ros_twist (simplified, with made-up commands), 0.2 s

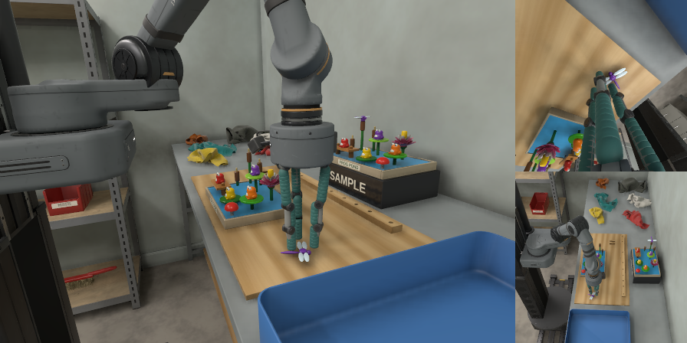R 427 -187 31, -1 1 -100, -20 -98 0, 30. Base. Camera 220 -595 279, 30 92 -26, 95 -32 -5

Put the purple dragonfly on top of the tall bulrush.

twist: {linear: {x: 0.000, y: 0.001, z: 0.035}, angular: {x: 0.00, y: 0.00, z: 0.00}}
gripper: {position: 0.030}
cmd_vel: {linear: {x: 0.000, y: 0.000}, angular: {z: 0.00}}
